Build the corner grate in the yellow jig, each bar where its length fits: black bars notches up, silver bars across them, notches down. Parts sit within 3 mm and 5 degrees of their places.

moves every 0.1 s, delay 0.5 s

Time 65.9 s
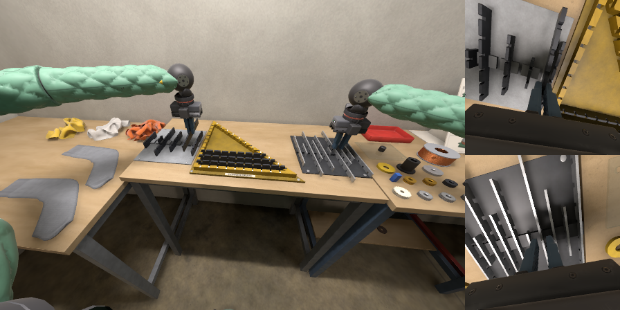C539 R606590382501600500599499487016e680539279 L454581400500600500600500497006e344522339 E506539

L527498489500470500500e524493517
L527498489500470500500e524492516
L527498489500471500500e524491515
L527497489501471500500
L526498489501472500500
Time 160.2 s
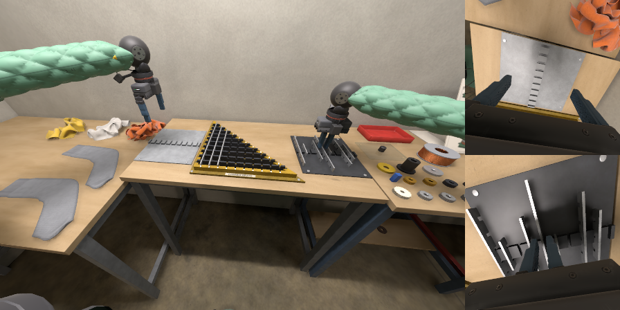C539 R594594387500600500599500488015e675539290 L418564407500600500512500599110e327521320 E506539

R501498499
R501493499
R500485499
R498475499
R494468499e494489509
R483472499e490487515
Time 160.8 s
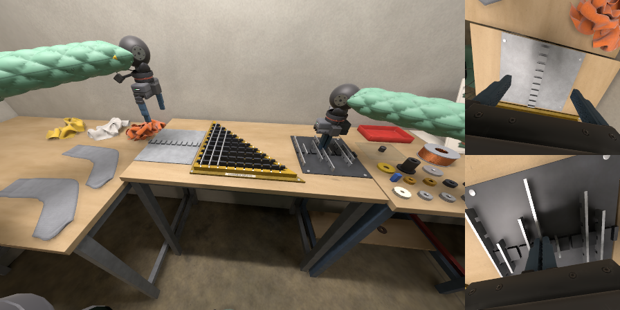C539 R594595387500600500599500488003e675540290 L418564407500600500512500599110e327521320 E506539

R469480499e485489523
R454490499e479493532
R444496500e475496538
R438498499e470495542
R438498499e468497542
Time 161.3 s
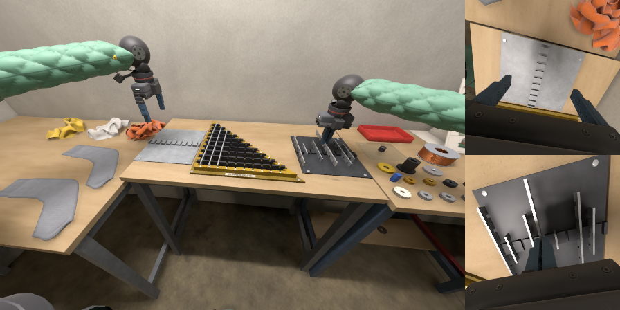C539 R592585387500600500599500488003e673535292 L418564407500600500512500599110e327522320 E506539

R437499498e465498542
R437499499e460496543
R439498499e460496540
R439498499e459497538
R438499498e455498538
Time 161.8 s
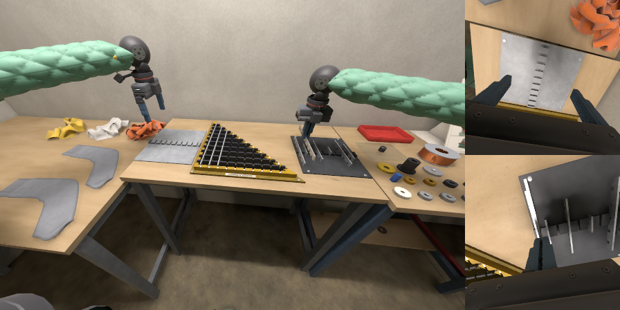C539 R566581388501600500599499488003e661531310 L418564407500600500512500599110e327521319 E506539

R439499499e454500536
R441497499e452499534
R444498499e454500530
R453499499e460501524
R462501499e466502519
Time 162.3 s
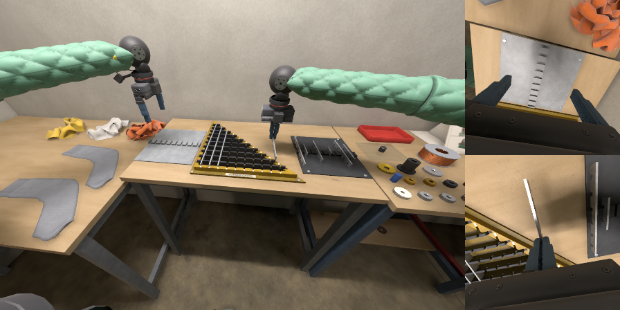C539 R535581388501600500599499488003e645528326 L418564407500600500512500599110e327521319 E506539

R472504499
R482508499
R492508499
R498504499
R500501498
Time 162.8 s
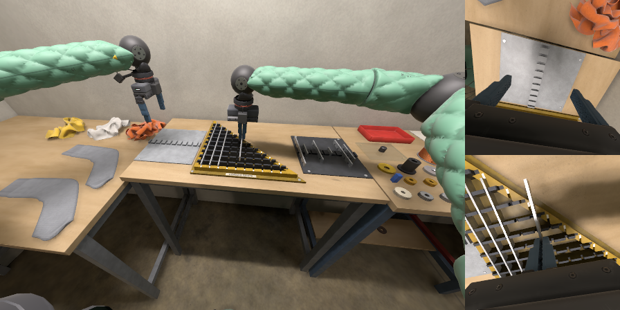C539 R505581389501600500599499488003e623526342 L419564407500600500512500599110e328521319 E506539

hold
R501498499
hold
hold
hold
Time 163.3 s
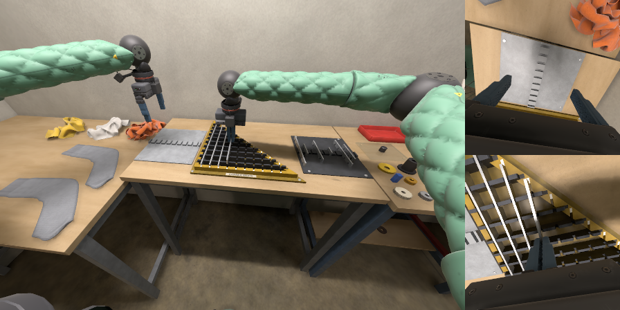C539 R496585389501600500599499488003e615527347 L419564407500600500512500599110e328521319 E506539

hold
R502497499
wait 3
R500500498
R500502497
R500503497
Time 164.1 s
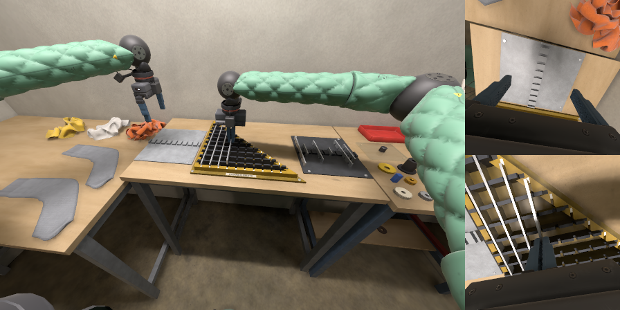C539 R496585389501600500599499488003e615527346 L419564407500600500512500599110e328521319 E506539

R500503498
R500504498
R501504499
R501503499
R501502500
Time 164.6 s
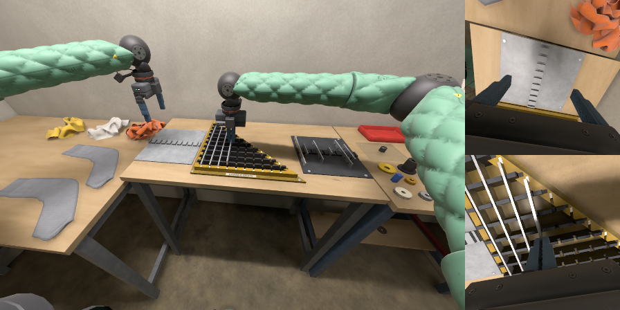C539 R496587388501600500599499488003e615528347 L419564407500600500512500599110e328521319 E506539

R501501500
hold
R501500500
R501501499
R501503498
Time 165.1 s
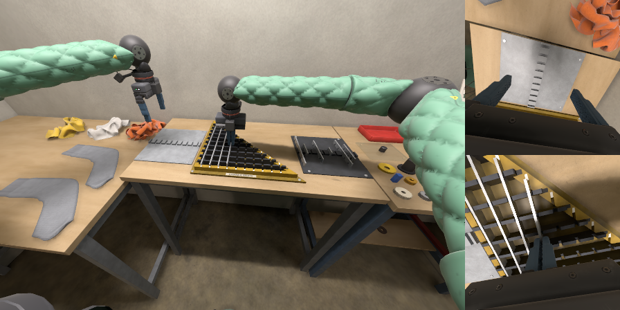C539 R496589389501600500599499488003e615529347 L419564407500600500512500599110e328521319 E506539

R501504498
R501504499
hold
hold
R501500499500500500512
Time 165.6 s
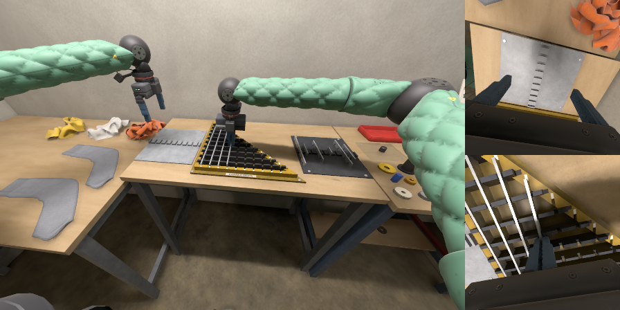C539 R496591389501600500599499488003e615530347 L419564407500600500512500599110e328521319 E506539

R501499499
R501498499
R500496499
R500491498
R502485498
R509480499
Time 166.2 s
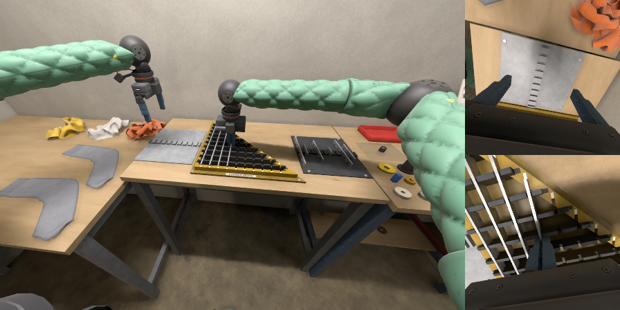C539 R496592389500600500599500488003e615531347 L419564407500600500512500599110e328521320 E506539

R518479499e512492493
R533485498e524495487
R547492498e535501481
R557497498e542507476
R561498498e543508473
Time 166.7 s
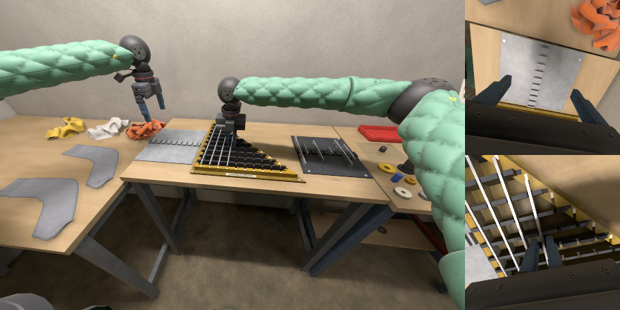C539 R497588389501600500599499488015e617529346 L419564407500600500512500599110e328521319 E506539

R561499498e542508471
R560499498e540509470
R562499498e540509467
R560499498e535507468
R558502498e533509468
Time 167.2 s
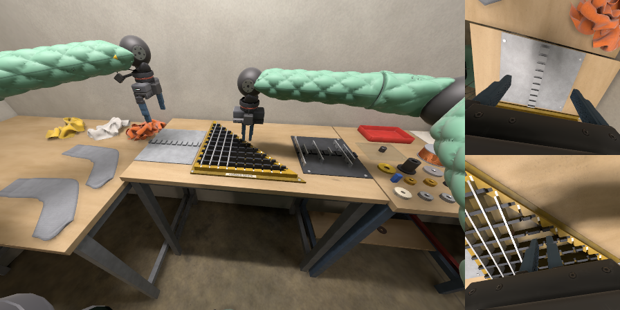C539 R515583388500600500599500488015e632527337 L419564407500600500512500599110e328521319 E506539

R551507498e526510473
R543512499
R532513499
R522512499
R514508499
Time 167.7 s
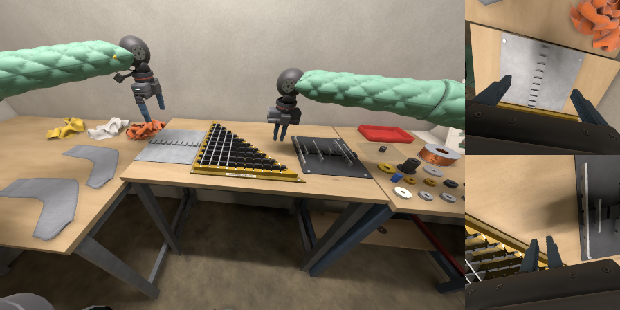C539 R548583387500600500599500488015e654530318 L418564407500600500512500599110e328521319 E506539

R506503499
hold
hold
hold
hold
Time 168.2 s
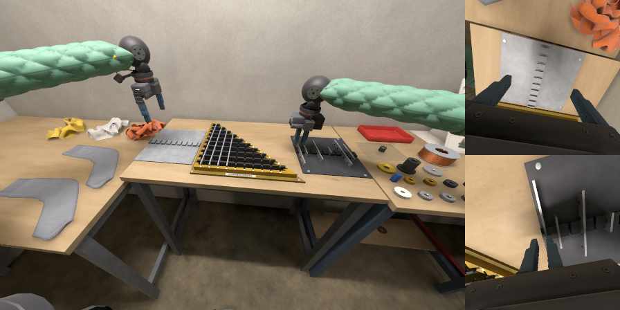C539 R568589387500600500599500488015e665535305 L418564407500600500512500599110e327521319 E506539

hold
R500499499
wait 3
R501503499
R501507499
R501509499
R501508499
R501505498
R500502498501500500485
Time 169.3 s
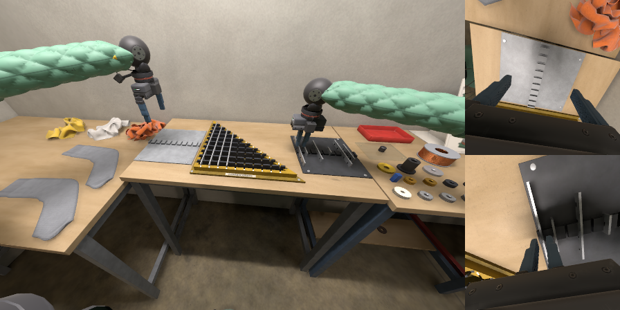C539 R569590387501600500599499488015e665536305 L418564407500600500512500599110e327521319 E506539

R500501499
hold
hold
R501498499
R501494499
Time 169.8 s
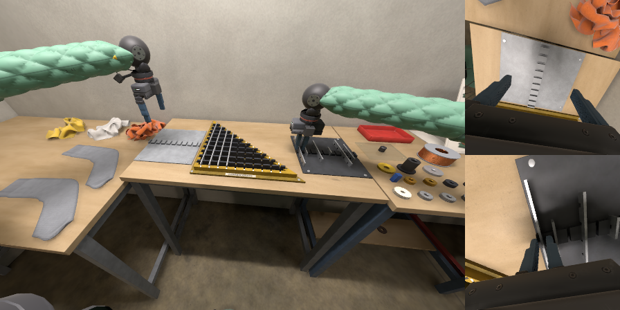C539 R569594386500600500599500488015e666537305 L418564407500600500512500599110e327521319 E506539

R501487499
R500476499e496491504
R496469498e495487505
R486471497e489488512
R474480496e484492519
R460489495e476493528
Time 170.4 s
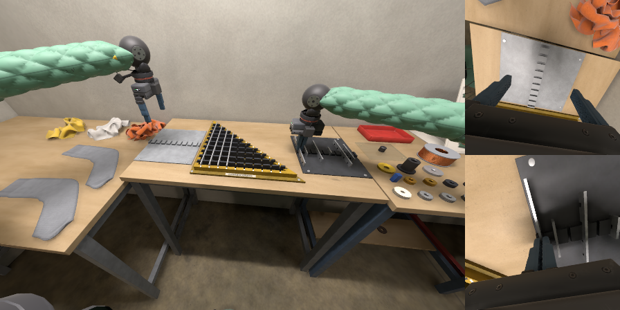C539 R569594386501600501599500488003e666537305 L418564407500600500512500599110e327521319 E506539

R448495494e470494534
R442498493e464495538
R442498492e463497537
R441498491e460498537
R443498492e459498535
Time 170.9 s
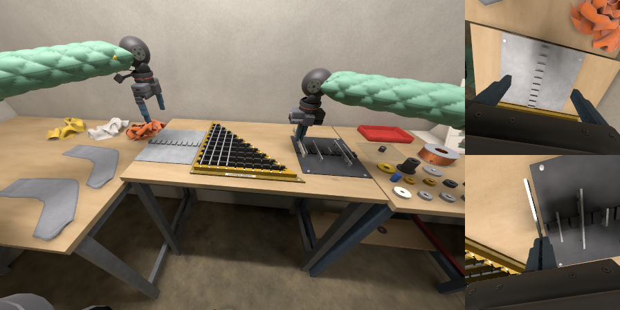C539 R561581386501600501599499488003e660530311 L418564407500600500512500599110e327521320 E506539

R444499492e456498534
R447499493e459498530
R455500494e464500525
R465501495
R476504496
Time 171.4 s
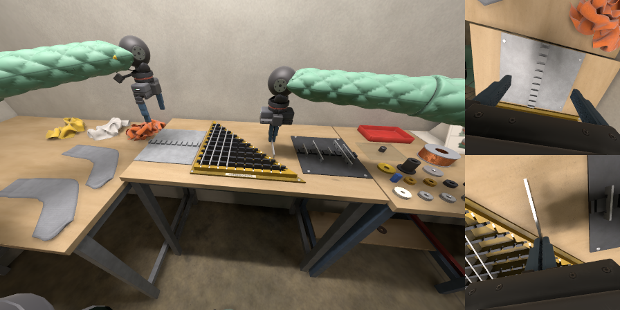C539 R533581383501600501599499488003e646527326 L418564407500600500512500599110e328521319 E506539

R485507497
R492507498
R497505498
hold
hold
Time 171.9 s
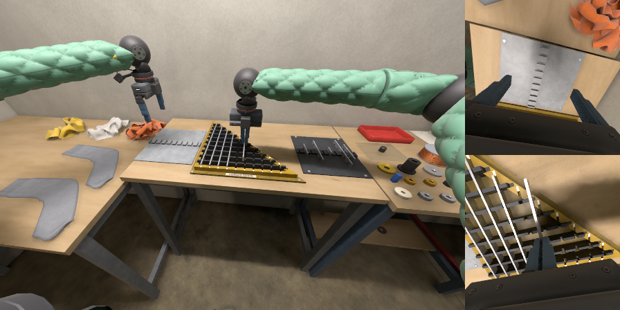C539 R506582380501600501599499488003e625525341 L419564407500600500512500599110e328521319 E506539

hold
hold
hold
hold
R502498499
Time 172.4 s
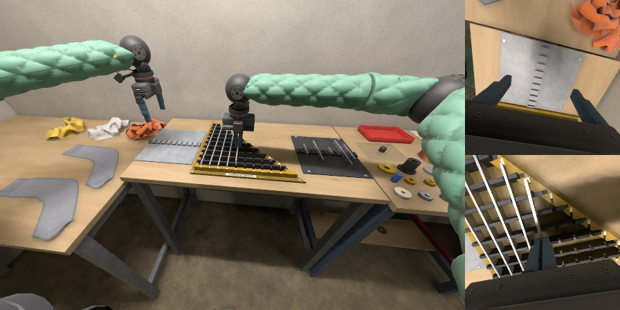C539 R503585380501600501599499488003e623527342 L419564407500600500512500599110e328521319 E506539

hold
R501498499
hold
R500499499
R500501499
R500503498
R500504498
R500504499
R501504499
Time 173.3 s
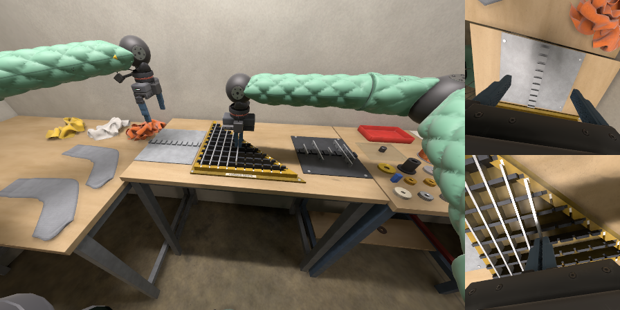C539 R503585380501600501599499488003e624527342 L419564407500600500512500599110e328521319 E506539

R501504499
R501503499
R501501500
hold
R501499501
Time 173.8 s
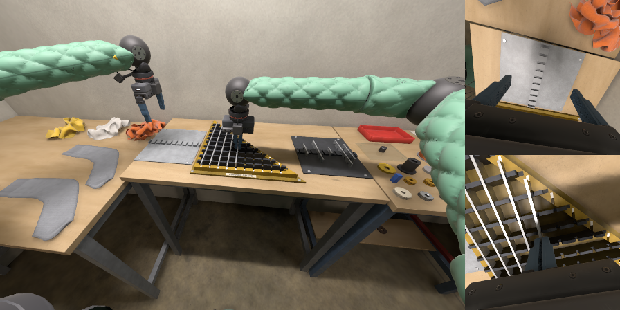C539 R503588380501600501599499488003e623529342 L419564407500600500512500599110e328521319 E506539

R501501500
R501503499
R501505499
R501505499
R501503499
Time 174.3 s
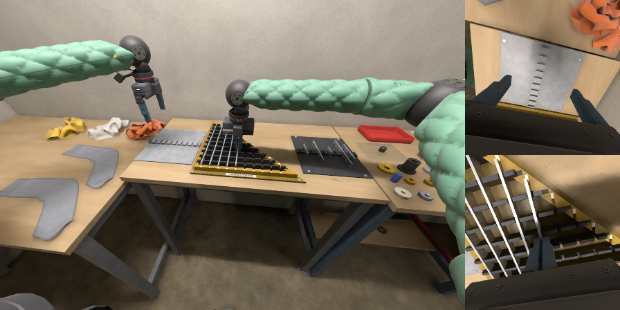C539 R503590380501600500599499488003e623529343 L419564407500600500512500599110e328521319 E506539

R501501499500500500500
hold
hold
R501501499500500500512
R501500499e496500502
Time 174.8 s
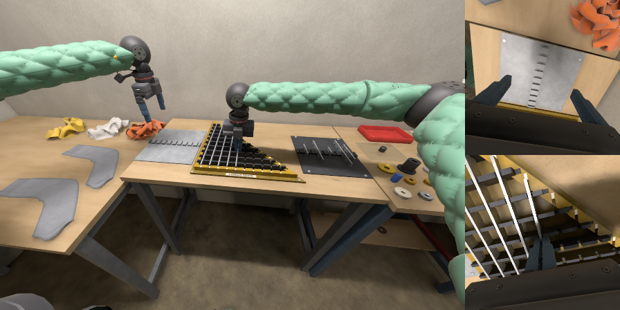C539 R503592380500600500599500488003e623531343 L419564407500600500512500599110e328521319 E506539

R501499499
R501497499
R500491499
R502486499
R508481499
R517478500
R531483501
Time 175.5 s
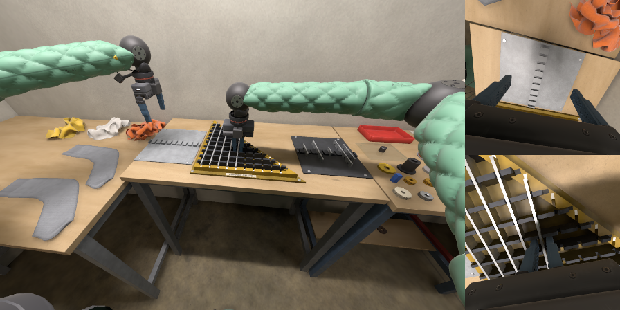C539 R503592380501600500599499488015e623530343 L419564407500600500512500599110e328521319 E506539

R545491501e534502479
R556497502e539505474
R560498502e540507471
R562499503e541509468
R561499503e537508468
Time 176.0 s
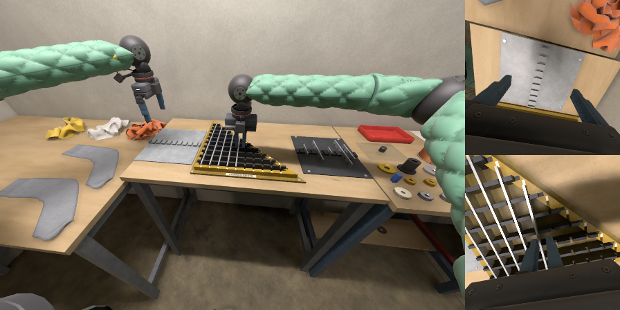C539 R506585380501600500599499488015e626527341 L419564407500600500512500599110e328521319 E506539

R561499503e537509466
R561498503e534509466
R561499502e531509466
R561499503e529510466
R562499503e526510467
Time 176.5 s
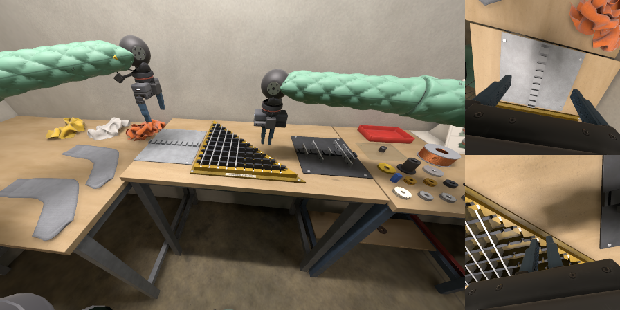C539 R534583382500600500599500488015e647528325 L419564407500600500512500599110e328521319 E506539

R560498503e522507469
R560499503e520505469
R560500502
R557503502
R551507502
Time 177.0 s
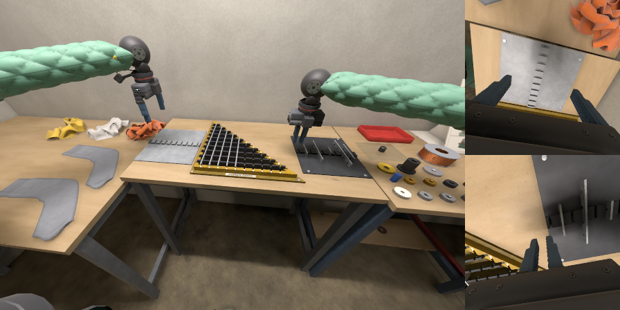C539 R569583383500600500599500488015e668533300 L418564407500600500512500599110e327521319 E506539

R540511502
R531513501
R521511500e502504496
R513507500e500501500
R505502500
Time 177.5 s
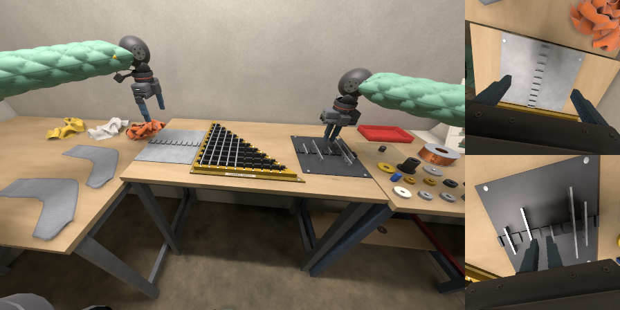C539 R597583385500600500599500488015e677536286 L418564407500600500512500599110e327521320 E506539

hold
hold
hold
hold
hold
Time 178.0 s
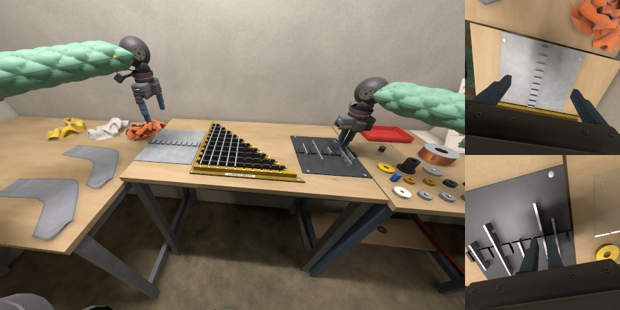C539 R613590385500600500599500488015e680539278 L418564407500600500512500599110e327521320 E506539

R499499499
hold
R499498499
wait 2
R500503498
R500507498
R500510499
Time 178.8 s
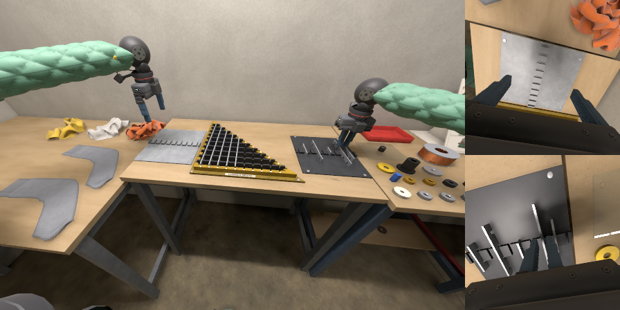C539 R613590385500600500599500488015e680539278 L418564407500600500512500599110e327521320 E506539

R499509499
R499506499
R500502499500500500485
hold
hold
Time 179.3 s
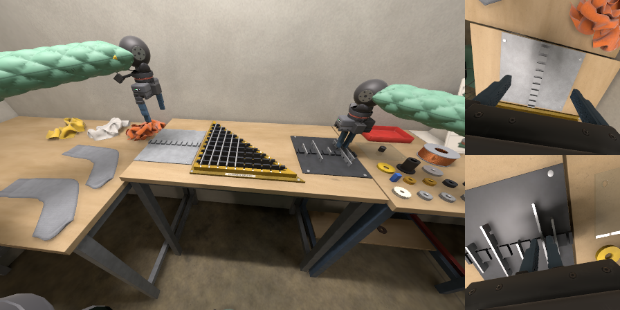C539 R612592385500600500599500488015e680540278 L418564407500600500512500599110e327521320 E506539

hold
R500497499
R500492499
R499485499
R497474499
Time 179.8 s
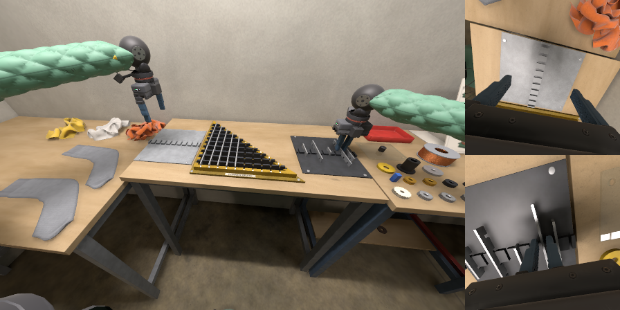C539 R612595385500600500599500488015e680541278 L418564407500600500512500599110e327521320 E506539

R493468499
R481472498e493489514
R467481496e490489520
R452490496e486492528
R441497495e481495536
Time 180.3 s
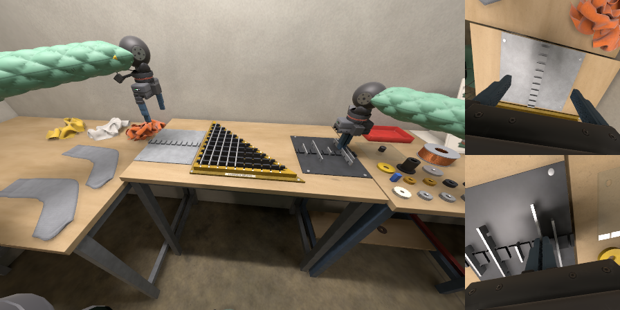C539 R612592385500600500599500488003e680540278 L418564407500600500512500599110e327521320 E506539

R437499495e478495539
R434498494e475496542
R436498494e473496542
R435498494e469493543
R436499494e465494544
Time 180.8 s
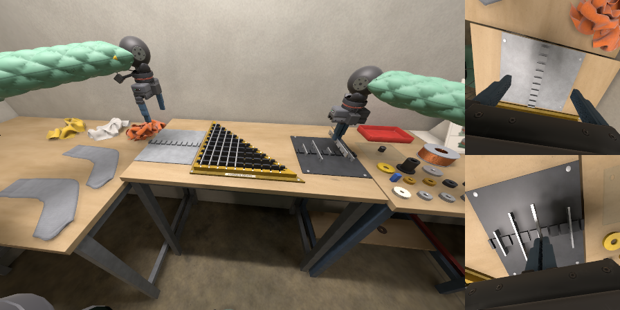C539 R599581384501600500599500488003e677535285 L418564407500600500512500599110e327521320 E506539

R435498494e464495543
R437498494e462496542
R437498494e458496542
R439499494e458497539
R443499494e457498536
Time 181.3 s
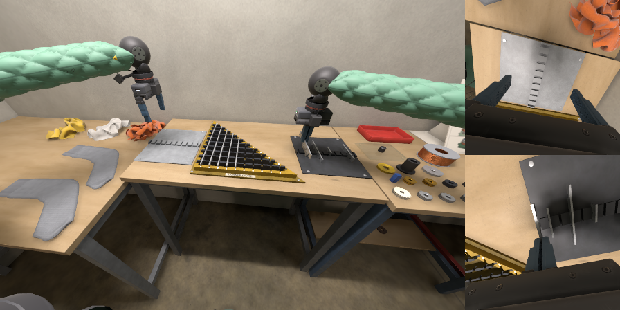C539 R562581382501600500599499488003e661530309 L418564407500600500512500599110e327521320 E506539

R449499495e461499531
R458500496e467500525
R472504497
R481507497
R491508498
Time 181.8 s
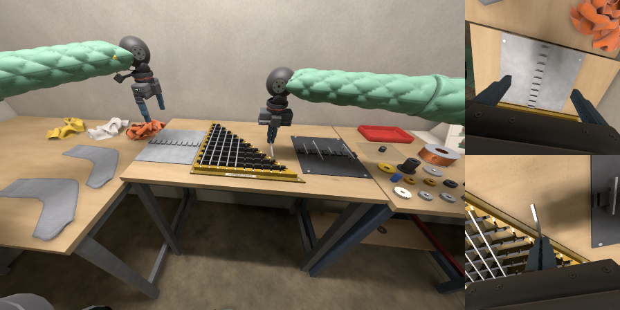C539 R529581380501600500599499488003e641526330 L418564407500600500512500599110e328521319 E506539

R497505499
R500502499
hold
hold
hold
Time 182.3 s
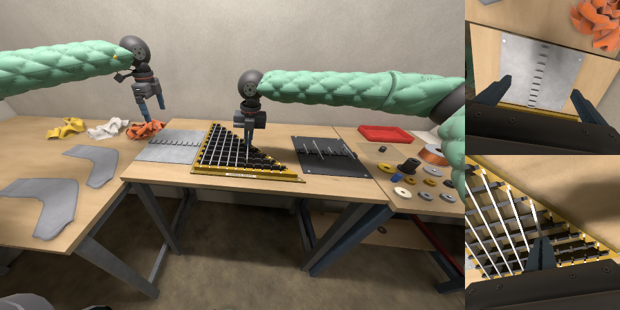C539 R512583379501600500599499488003e631526337 L419564407500600500512500599110e328521319 E506539

hold
hold
R502499499
R503499499
hold
hold
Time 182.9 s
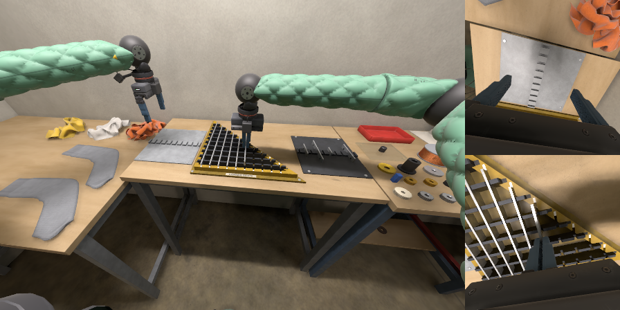C539 R510585379501600500599499488003e630527338 L419564407500600500512500599110e328521319 E506539

hold
R500499498
R499501497
R499503497
R500504498
R501504499
R501504499
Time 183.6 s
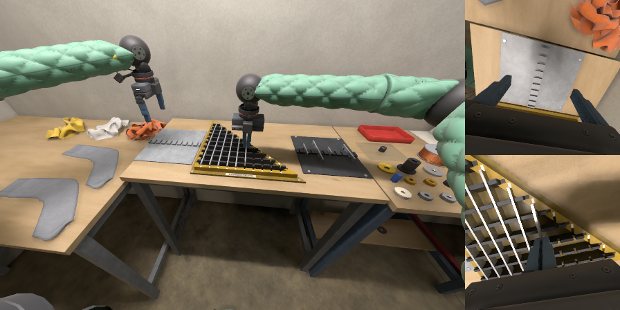C539 R511585379501600500599499488003e630527338 L419564407500600500512500599110e328521319 E506539

R501504500
R501502500
R501500501
R501499501
R501500500
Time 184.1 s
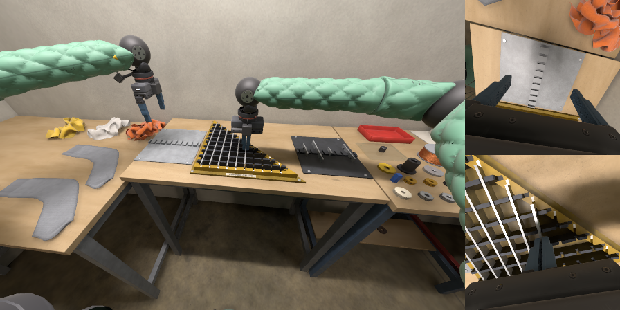C539 R511588378501600500599499488003e630529338 L419564407500600500512500599110e328521319 E506539

R501502499
R501504498
R500506498
R500504498
R500502499
